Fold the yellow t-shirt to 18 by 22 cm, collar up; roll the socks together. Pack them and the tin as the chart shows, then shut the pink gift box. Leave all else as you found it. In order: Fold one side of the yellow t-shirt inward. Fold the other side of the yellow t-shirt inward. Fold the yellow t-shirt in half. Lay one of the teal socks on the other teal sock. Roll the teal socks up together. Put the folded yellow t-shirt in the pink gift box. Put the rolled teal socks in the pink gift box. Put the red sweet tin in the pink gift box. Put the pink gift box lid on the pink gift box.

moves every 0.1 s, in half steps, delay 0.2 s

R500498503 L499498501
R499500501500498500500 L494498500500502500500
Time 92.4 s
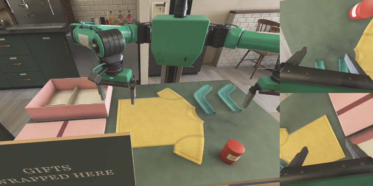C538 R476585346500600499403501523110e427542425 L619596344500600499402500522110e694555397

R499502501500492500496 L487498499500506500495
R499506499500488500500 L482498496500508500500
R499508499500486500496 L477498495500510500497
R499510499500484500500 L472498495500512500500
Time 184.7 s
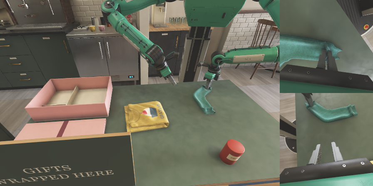C538 R547609413557582504506500400030e459524472 L613636432500600500576500566006e698558405

L503502503
hold
hold
L501504501500500500506
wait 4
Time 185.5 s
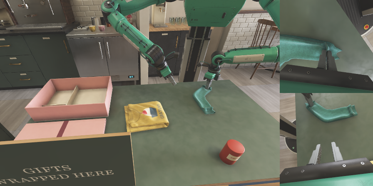C538 R547609413557582504506500400030e459524472 L613636432500600500575500566004e698558405

L503500503499502501510
L503496506497502503521
L504494507496502504500
L507492507495500506506
L507494507495500509500
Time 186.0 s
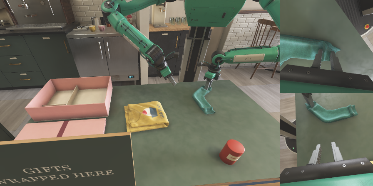C538 R547609413557582504506500400030e459524472 L613635433499600498576502565025e699558405

L507498507496500507500
L504504504497500503500
L501508501
R501498501
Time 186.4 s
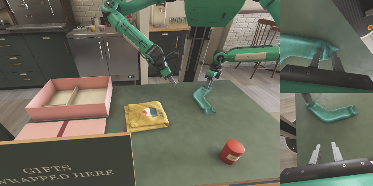C538 R547609413557582504506500400030e459524472 L614635434494600495576508565031e702558407

hold
L501500501
hold
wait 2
L500502500
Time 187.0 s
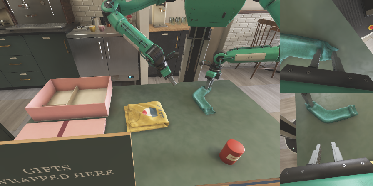C538 R547609413557582504506500400030e459524472 L614636434494600495576508565031e702558407

hold
L501502501
L501502501499500501500
hold
L501504501
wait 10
L500504500499500501496
L496504496497498503500
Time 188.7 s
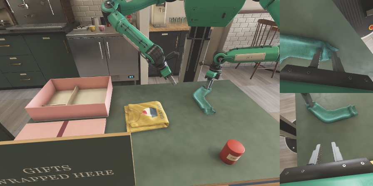C538 R547609413557582504506500400030e459524472 L614636434494600494576508565031e702559407

L494502495497498506496
L494502495497500506500
L496502496496500504496
L496504496496500504500
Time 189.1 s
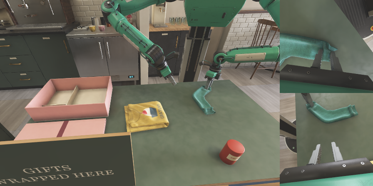C538 R547609413557582504506500400030e459524472 L613636433492599493575511565023e702559407

L497502497496500504496
L497502497495500506500
L499504499495500506496
L500504500496500504500
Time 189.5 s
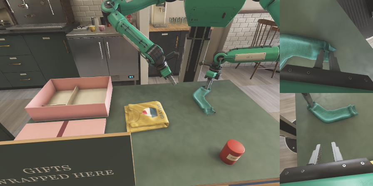C538 R547609413557582504506500400030e459524472 L612636432489599490575515564015e702559407

L501504501497498506497
L501504501497498506500
L501504501497500503497
hold
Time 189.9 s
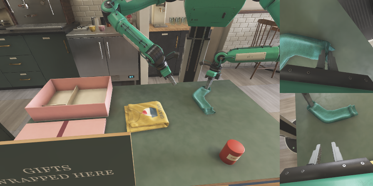C538 R547609413557582504506500400030e459524472 L612636432485598488574519564007e704559408

L501502501499500501500
hold
hold
L501500501503500497506
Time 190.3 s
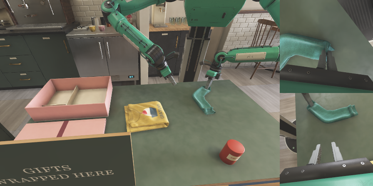C538 R547609413557582504506500400030e459524472 L612636432484598486574521564005e705560409

L500496500505500494500
L499492499508500491500
L499488499510500490500
L499488499511500488500
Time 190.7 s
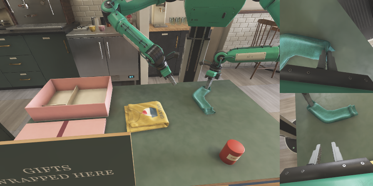C538 R547609413557582504506500400030e459524472 L612635432488599490575515565005e703559407

L499488499512500487500
L497488497512500484500
L496490496514500483500
L494492495516500483500
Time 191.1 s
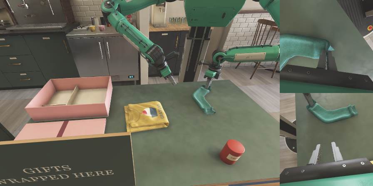C538 R547609413557582504506500400030e459524472 L611633431497600498575504565005e699557405

L494492495518500481500
L494492495516500480500
L494494495516500480500
L494496495516500480500
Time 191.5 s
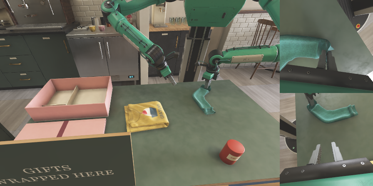C538 R547609413557582504506500400030e459524472 L609631430511599510575485565005e691556402

L493498493518502481500
L491498495518502481500
L494498495516500480500
L494500495516500480500
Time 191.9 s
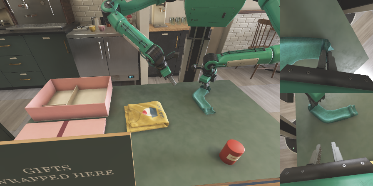C538 R547609413557582504506500400030e459524472 L608631428526594523571465561005e682556400

L494500495516500483500
L494500495515500484500
L496502496514500483500
L496504496514500483500
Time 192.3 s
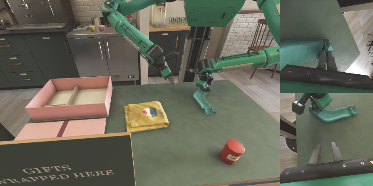C538 R547609413557582504506500400030e459524472 L606631427540585535565447555005e673557399

L497504497512500484500
L497504497510500487500
L499504499510500490500
L500504500508500491500e473496499
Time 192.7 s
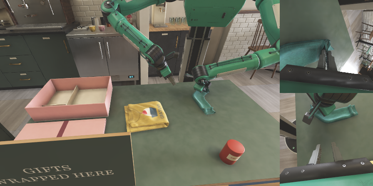C538 R547609413557582504506500400030e459524472 L604632426550575543557434549005e665559401

L500502500505500494500
L500500500503500497500
Le491494497
hold
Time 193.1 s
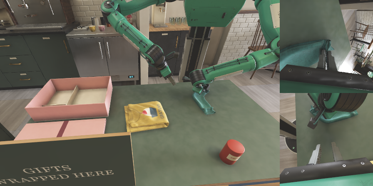C538 R547609413557582504506500400030e459524472 L604632425554570547553428545005e660559401

hold
L501498501500500500510
L503496500500500500507
L503492500500500500506e495488490
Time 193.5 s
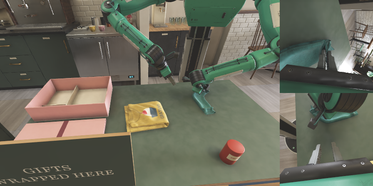C538 R547609413557582504506500400030e459524472 L604632425554569547553428545005e659558401

L500492497e493486490
L494494495
L491496492497500503500
L488496489496500504500
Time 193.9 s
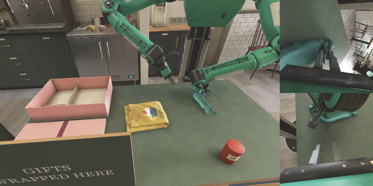C538 R547609413557582504506500400030e459524472 L604631425554569547552428545016e659556399

L484494488495500506500
L484492488492500509504
L486488489486500515500
L488482489484500520510
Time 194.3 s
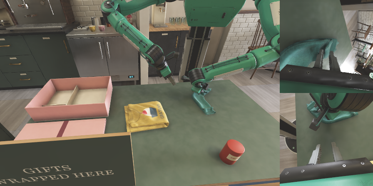C538 R547609413557582504506500400030e459524472 L600630422552573545555431548016e657555399

L496474493479500525500
L501470499478500526510
L509474505477500528500
L513480510478500526500
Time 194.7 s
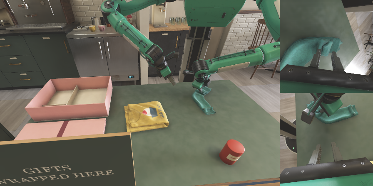C538 R547609413557582504506500400030e459524472 L598626420539586534565448556039e663551396

L510488510486500515500
L504496504496500504500
hold
hold
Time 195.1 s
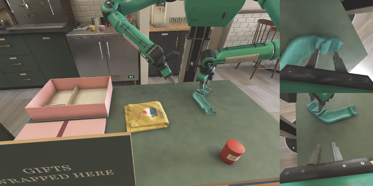C538 R547609413557582504506500400030e459524472 L599622421526594522571466561040e674548394

L504498504499500501500
L509498508497500503497
L512500511496500504500
L513500512496500507500
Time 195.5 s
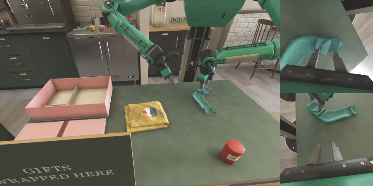C538 R547609413557582504506500400030e459524472 L600622422525595521572468562040e675548394

L513502512495500509500e520496499
L516502512493500507500
L517502514492500509496
L517504516490500510500
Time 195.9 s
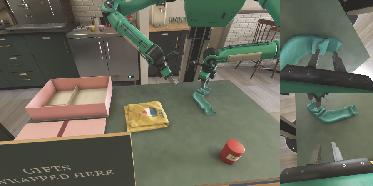C538 R547609413557582504506500400030e459524472 L603623424520597517573474563037e679548394

L517506516490500510497
L517506516492500512500
L519508515492500512500
L519508515490500510496
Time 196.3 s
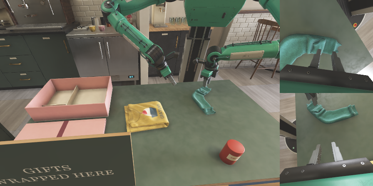C538 R547609413557582504506500400030e459524472 L606624428512599510575485564030e686549395

L517510516490500510500
L517514516493500510500
L519518515493500510500
L515520514492500509500
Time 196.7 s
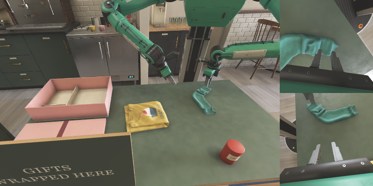C538 R547609413557582504506500400030e459524472 L610627431504600504576495565026e692550398

L512520511493500507500
L506518505495500506500
L503518503
L503518500
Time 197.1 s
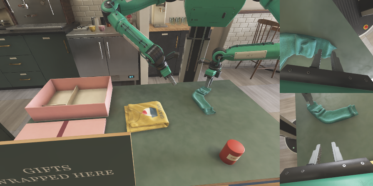C538 R547609413557582504506500400030e459524472 L612631433498600499576502565026e696552400

L501514501
L501510501
L501506501
hold
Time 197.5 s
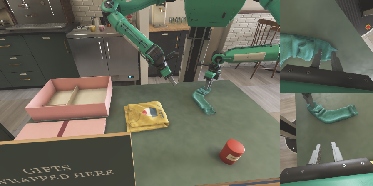C538 R547609413557582504506500400030e459524472 L612635433498600498576503565026e696554401

L501500501499500501497
hold
hold
L501498501
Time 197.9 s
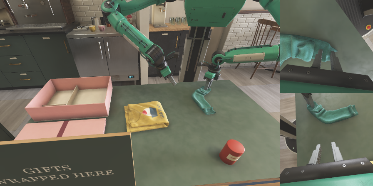C538 R547609413557582504506500400030e459524472 L612636433497600498576503565023e696554402

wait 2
L501500501
L501502501
L501502501
L501502501
L501504501
hold
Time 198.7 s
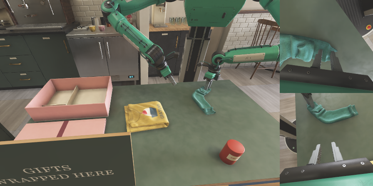C538 R547609413557582504506500400030e459524472 L612636433497600498576503565023e696555402

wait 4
L499502499500500500497
L496502496
L493502493500500500497
L493502493
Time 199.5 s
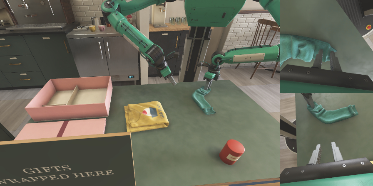C538 R547609413557582504506500400030e459524472 L612636432498600498576503565021e695555402

L496502496500500500497
L499502499
L500502500500498500497
hold
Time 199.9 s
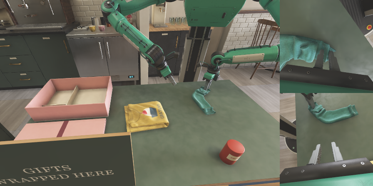C538 R547609413557582504506500400030e459524472 L610636431498600498576503565015e695555401

L501504501500500500497
hold
L501502501500500500497
hold
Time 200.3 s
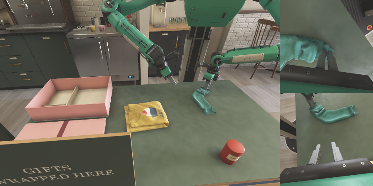C538 R547609413557582504506500400030e459524472 L610636431498600498576503565008e694555401

hold
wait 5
L500494500503500497500
L497484497505500494500
L494480495508500491500
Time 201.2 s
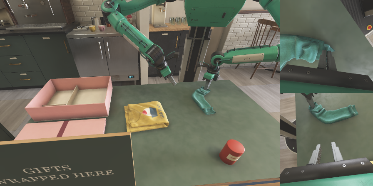C538 R547609413557582504506500400030e459524472 L610636431499600499576501565003e694554401

L493478493511500488500
L493480493512500484500
L491482492514500483500
L490486490516500483500
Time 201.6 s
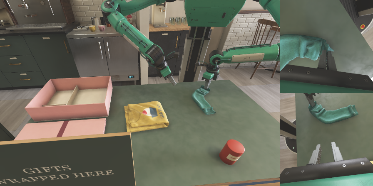C538 R547609413557582504506500400030e459524472 L608631429508599507575489565003e689552398

L490488490518500481500
L488490489518500478500
L487494490518500478500
L488498492518500478500
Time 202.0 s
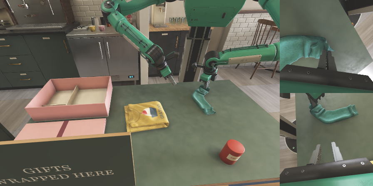C538 R547609413557582504506500400030e459524472 L606629427521596518573473563003e682551396

L488498489518500478500
L488498489518500481500
L488500489516500483500
L488502492515500481500
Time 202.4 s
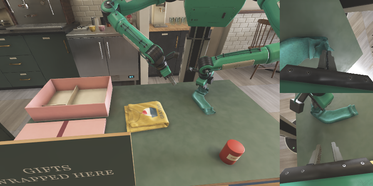C538 R547609413557582504506500400030e459524472 L602628424538587533566450557003e669552396

L488502492514502483500
L490506490514502485500
L491508492512500487500
L493506493510500490500
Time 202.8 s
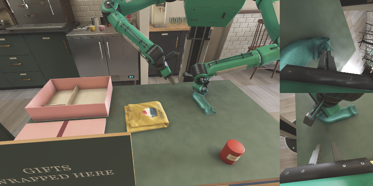C538 R547609413557582504506500400030e459524472 L600629422548578541559437551003e661553397

L496504496505500491500
hold
L501500501500500500500
hold
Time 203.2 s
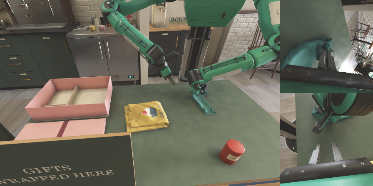C538 R547609413557582504506500400030e459524472 L598631421554571546554429546003e654555399

hold
L496498496495500506500
L490496490489500512500
L491498489485500516500
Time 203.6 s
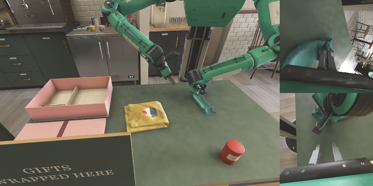C538 R547609413557582504506500400030e459524472 L598631420552573545555431547003e654554399

L494500492484500520500e525484485
L496502493481500523500
L497504497478500523500
L500502500479498525500
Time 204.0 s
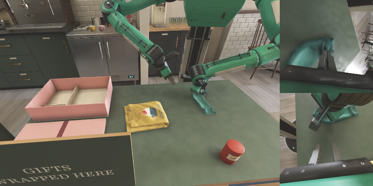C538 R547609413557582504506500400030e459524472 L596631418543583537563444554003e658552397

L500500500481498523509
L497500497481500523500
L496500496479500525500
L493500493479500525500
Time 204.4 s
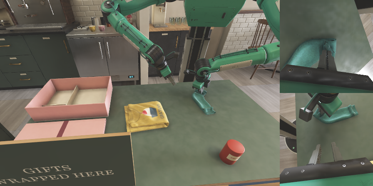C538 R547609413557582504506500400030e459524472 L595632417524595521572468562003e669550395

L491500492479500525500
L490500490482500522500
L488500489485500516500
L487500490489500512500
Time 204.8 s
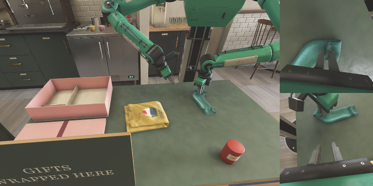C538 R547609413557582504506500400030e459524472 L593632415507600506575491565012e676550395

L490498490492500509500
L490498490
L488496489499500501504
L490488490
